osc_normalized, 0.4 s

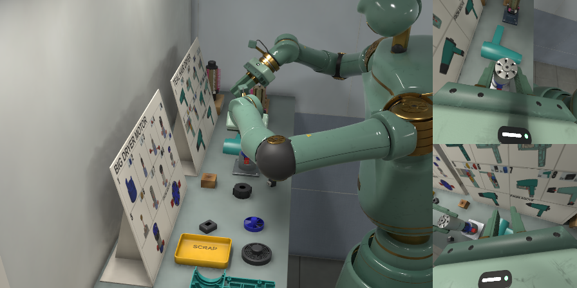R 540 -245 178, 69 38 -61, 48 -88 0, 24. L 482 -73 129, 0 -77 -64, -100 1 0, 41. Base. Camera 384 1412 851, 11 -88 -46, -99 -14 3

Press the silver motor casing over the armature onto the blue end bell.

[0.000, 0.000, 0.000, 0.000, 0.000, 0.000, 0.56, -0.002, 0.000, -0.056, 0.000, 0.000, 0.000, 0.43, 0.000, 0.000, 0.000]
